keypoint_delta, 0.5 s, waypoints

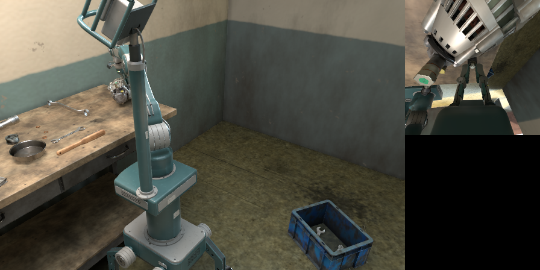R -433 712 1871, 19 98 5, 44 -12 89, 10. Base. Camera 1748, 1 49 87, 100 -1 0

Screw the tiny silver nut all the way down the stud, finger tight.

R500500500506499484495500519 B500500500
